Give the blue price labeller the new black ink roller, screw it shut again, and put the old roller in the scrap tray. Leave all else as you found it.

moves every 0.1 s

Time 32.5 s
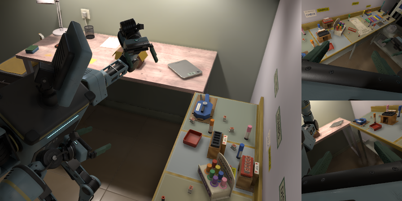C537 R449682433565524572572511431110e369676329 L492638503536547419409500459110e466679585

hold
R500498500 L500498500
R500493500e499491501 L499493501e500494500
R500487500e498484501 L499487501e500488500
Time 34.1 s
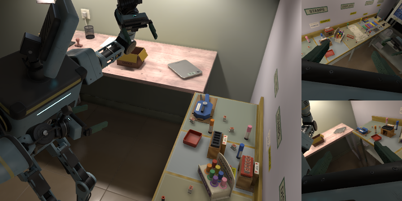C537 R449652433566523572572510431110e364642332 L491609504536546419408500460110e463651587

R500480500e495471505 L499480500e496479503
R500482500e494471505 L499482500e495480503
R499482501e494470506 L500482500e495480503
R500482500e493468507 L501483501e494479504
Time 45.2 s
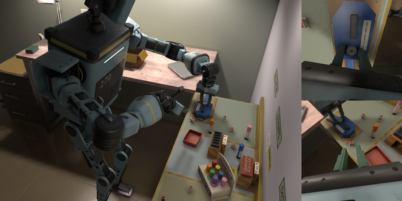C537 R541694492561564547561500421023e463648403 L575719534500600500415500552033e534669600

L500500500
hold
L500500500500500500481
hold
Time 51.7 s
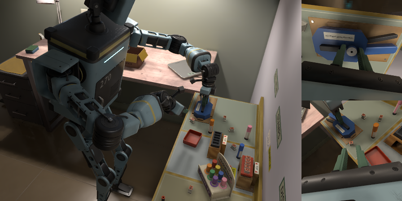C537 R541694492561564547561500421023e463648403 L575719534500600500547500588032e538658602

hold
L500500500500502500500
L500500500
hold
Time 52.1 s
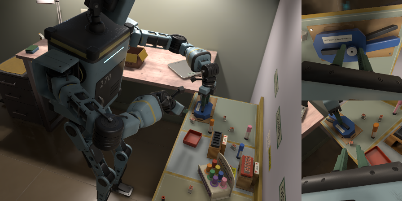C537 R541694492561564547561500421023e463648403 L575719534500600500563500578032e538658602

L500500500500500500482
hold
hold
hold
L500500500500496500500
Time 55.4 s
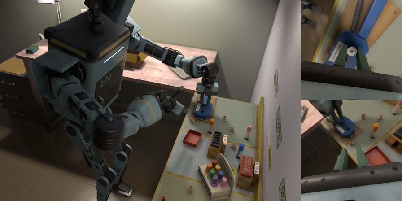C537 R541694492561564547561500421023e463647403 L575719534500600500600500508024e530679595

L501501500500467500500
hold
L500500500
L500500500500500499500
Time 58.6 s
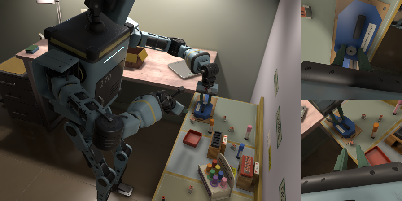C537 R541694492561564547561500421023e463648403 L575719534500600500410500543031e536663602

L500499499500557500500
L500500500500556500500
L500500501500556500500
L500500501500556500500
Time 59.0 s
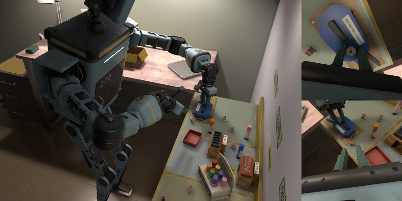C537 R541694492561564547561500421023e463647403 L575719534500600500462500592031e537660602

L500500500500556499500
L500500500501556499500
L500500500501555500500
L500500499500553500500
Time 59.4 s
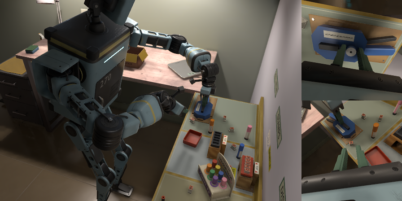C537 R541694492561564547561500421023e463648403 L575719534500600500551500586031e538658602

L500500499500533500500
L500500500500512500500
hold
hold
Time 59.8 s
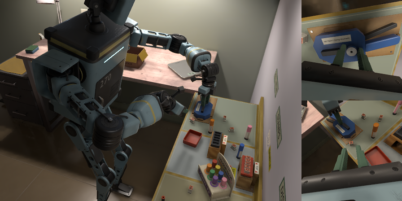C537 R541694492561564547561500421023e463648403 L575719533500600500567500574031e538657602

L500500501500500500483
hold
hold
hold
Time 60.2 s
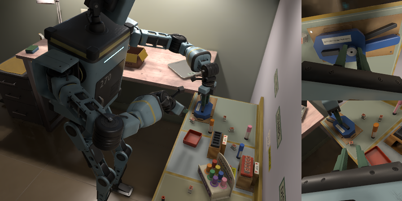C537 R541694492561564547561500421023e463647403 L575719534500600500567500574024e538657602

L500500500500496500500
L500500500500477500500
L500500500500456500500
L500500500500446500500
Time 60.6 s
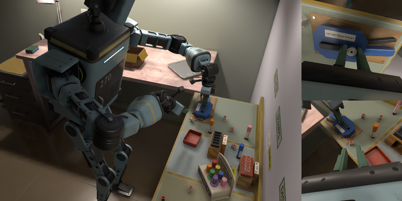C537 R541694492561564547561500421023e463647403 L575719534500600500530500595024e538658602

L500500500500445501500
L500500500500444501500
L500501500500444500500
L500501500499444500500
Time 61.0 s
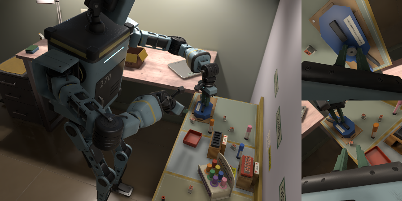C537 R541694492561564547561500421023e463647403 L575719533500600500459500591024e537660602

L500500501499445500500
L500500501500444500500
L500501501500444500500
L500501501500444500500
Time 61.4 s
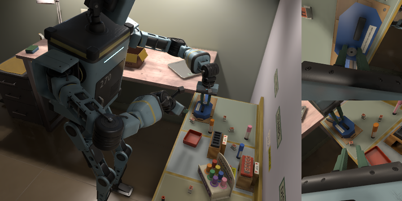C537 R541694492561564547561500421023e463648403 L575718533500600500403500523024e536663601

L500500501499444500500
L500501501499444500500
L499501501500445500500
L499501501500445501500
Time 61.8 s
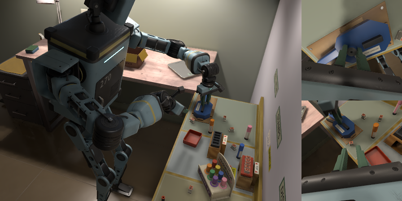C537 R541694492561564547561500421023e463647403 L575718533500600500417500444024e535666601

L499501501500445501500
L499501501500445500500
L499500500499444500500
L499501500499444500500
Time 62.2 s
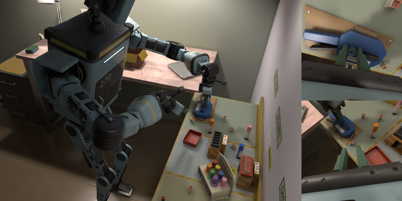C537 R541694492561564547561500421023e463648403 L575718534501600500485500401024e534669600

L499501500499444501500
L499501499499444501500
L499501499499444500500
L499500499499445500500
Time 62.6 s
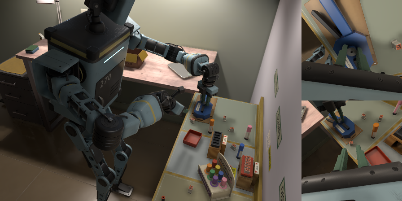C537 R541694492561564547561500421023e463648403 L575718534500600501563501422024e533672599

L499500499499445500500
L499500499499445500500
L500500499499445499500e494514494
L500500499499444499500
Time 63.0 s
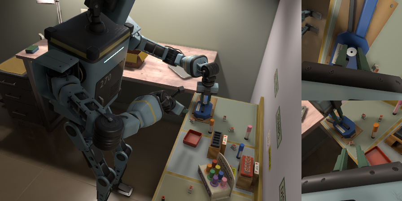C537 R541694492561564547561500421023e463648403 L575718534500600500598500482024e531677597

L500501499499448500500
L501501499500467500500
L501501499500488499500
hold
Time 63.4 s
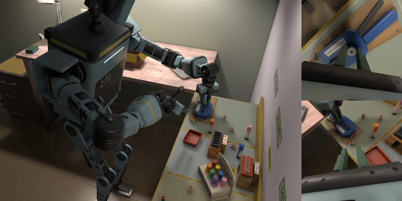C537 R541694492561564547561500421023e463648403 L575719534499600500595501532024e529680594

hold
L500500499500501499510
L500500499500500499507
hold
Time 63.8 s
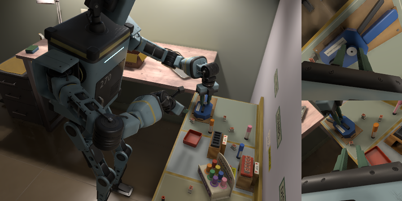C537 R541694492561564547561500421023e463648403 L575719534500600500595500532031e529680595

hold
L500500501500504500500
L500500501500523500500
L500500500500544500500
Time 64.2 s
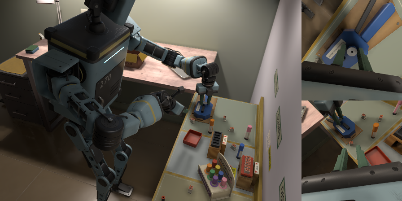C537 R541694492561564547561500421023e463648403 L574719534500600500598500518031e530680595

L501500500501554500500
L500500500501556500500
L500500500500556500500
L500500500500555500500
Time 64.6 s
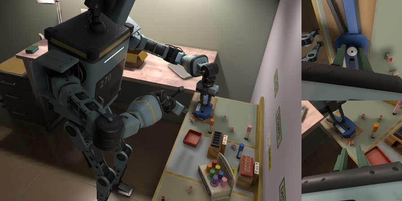C537 R541694492561564547561500421023e463648403 L575719534500600500574500433031e532675598

L500500501500555500500
L500500501500556500500
L500499500500556500500
L500500500500555500500
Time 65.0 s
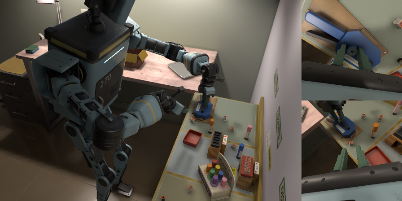C537 R541694492561564547561500421023e463648403 L575718534500600500501500400031e534671600

L500500500501556500500
L500500500501555500500
L500500499500555500500
L500500500500556500500
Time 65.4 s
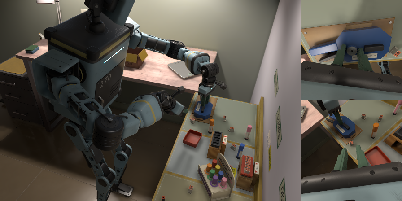C537 R541694492561564547561500421023e463648403 L575719534500600500428500431031e535667600

L500500500500556500500
L500500500500556500500
L500500500500556500500
L500500500500556500500
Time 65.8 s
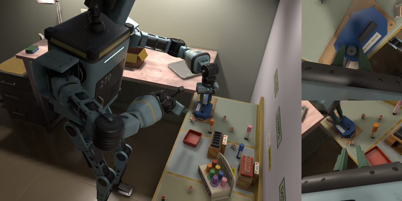C537 R541694492561564547561500421023e463648403 L575719534500600500400500506031e536664601

L499500500500555500500
L500500500500556500500
L500500500500556500500
L500500501500556500500
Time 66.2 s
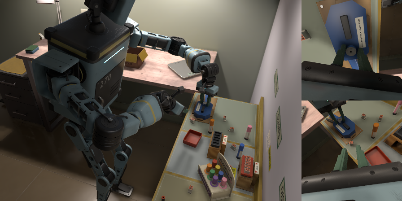C537 R541694492561564547561500421023e463648403 L575719534500600500429500571031e537661602

L500500500500556500500
L500500500500556500500
L500500500500556500500
L500500500500555499500
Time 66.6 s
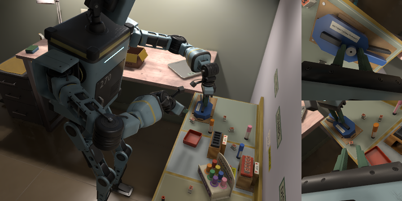C537 R541694492561564547561500421023e463648403 L575719534500600500514500599031e538659602

L500500500500555499500
L500500500501552500500
L500500500501533500500
L500500500500512500500
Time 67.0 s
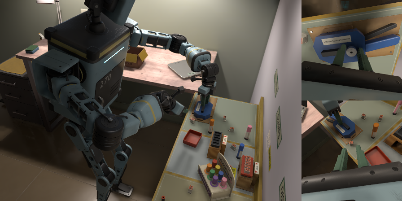C537 R541694492561564547561500421023e463648403 L575719534500600500568500574031e538657602

L500500500
hold
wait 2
L500500500500500500483
hold
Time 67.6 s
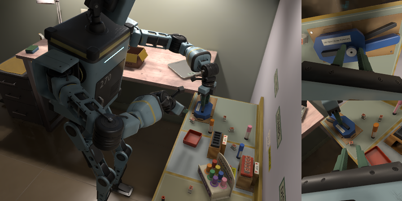C537 R541694492561564547561500421023e463648403 L575719534500600500568500573029e538657602

hold
hold
L500500500500488500500
L500500500500466500500
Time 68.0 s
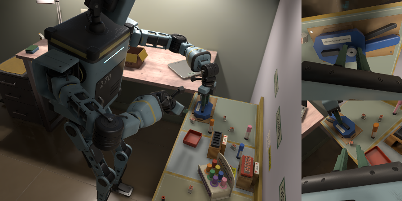C537 R541694492561564547561500421023e463648403 L575719534500600500563500578024e538657602

L500500500500450500500
L500500500500445501500
L500500500500444501500
L500500500500444500500
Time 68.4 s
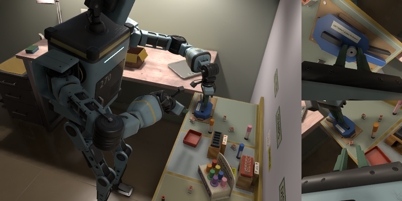C537 R541694492561564547561500421023e463648403 L575718534500600500491500600024e537659602

L500500500499444500500
L500500501499444500500
L500500501499445500500
L500500501500444500500
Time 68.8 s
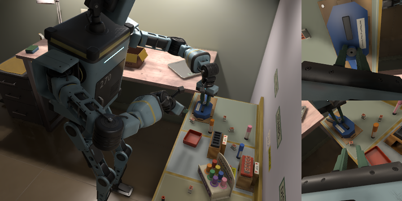C537 R541694492561564547561500421023e463648403 L574718533500600500421500561024e537662602

L501500501500444500500
L500500501500444500500
L500500501500444500500
L500500501500444500500
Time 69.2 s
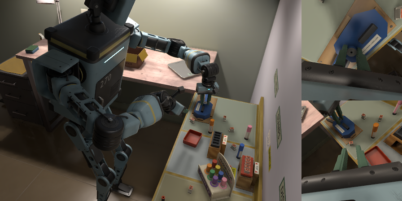C537 R541694492561564547561500421023e463648403 L575718533500600500401500483024e536665601

L499500501500444501500
L499500501500444501500
L499500501500445500500
L498500501500445500500
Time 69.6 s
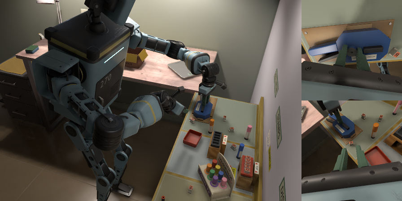C537 R541694492561564547561500421023e463648403 L575718533500600500437500423024e535667600

L498500500499444501500
L498500500500444501500
L498501500500444501500
L498500499499444500500
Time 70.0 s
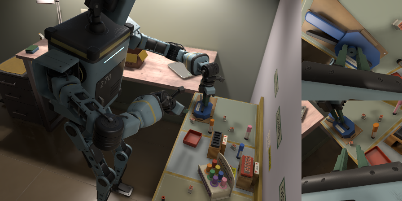C537 R541694492561564547561500421023e463648403 L575718534500600500524500403024e534671600

L498500499500444500500
L499500499500445501500
L499500499499445501500
L499500499499445500500
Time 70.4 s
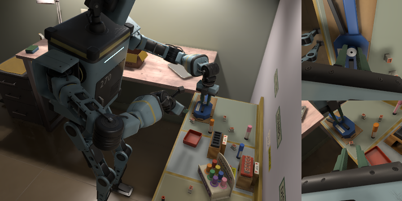C537 R541694492560564547561500421023e463648403 L575718534500600500587500451024e532675598

L500500499500444500500
L500500499500444500500
L500500499500456499500
L500500499500479499500
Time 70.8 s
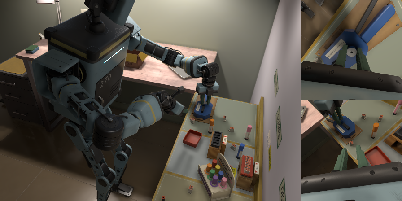C537 R541694492561564547561500421023e463648403 L574719534499600500597500525024e530679596

hold
hold
L500500499500500499510
L500500499500500499507
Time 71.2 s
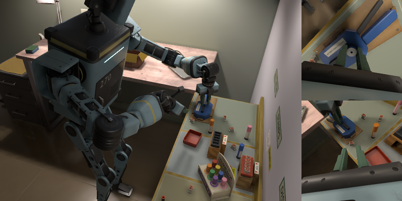C537 R541694492561564547561500421023e463648403 L574719534500600500595500530026e530679595

hold
hold
L501500501500504500500
L501500501500523500500
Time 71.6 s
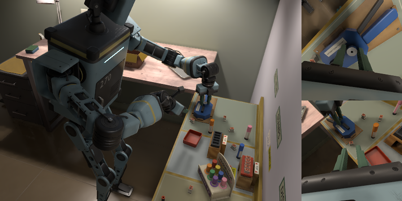C537 R541694492561564547561500421023e463648403 L575719534500600500596500527031e530679595

L500500500500543500500
L499499500500554500500
L500499500500556500500
L500499500500556500500
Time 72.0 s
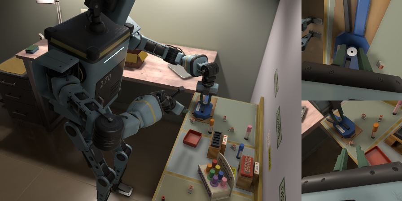C537 R541694492561564547561500421023e463648403 L575718534500600500590500457031e532675598

L500500500501556500500
L500500500501556500500
L500500500500556500500
L500500500500556500500
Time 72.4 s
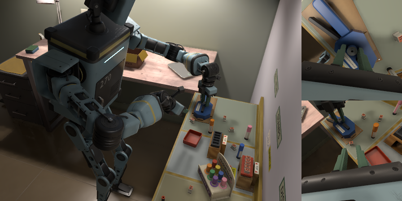C537 R541694492561564547561500421023e463648403 L575718534500600500539500408031e534671599

L500500500500556500500
L500500500500556500500
L500500500500555500500
L500500500500555500500
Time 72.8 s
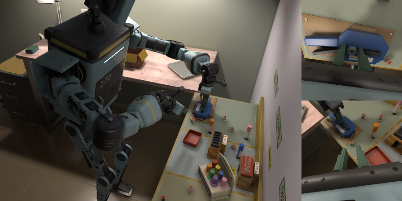C537 R541694492561564547561500421023e463648403 L575718534500600500450500413031e535667601

L500500500500556500500
L500500501500556500500
L500500501500557500500
L500499500500557500500
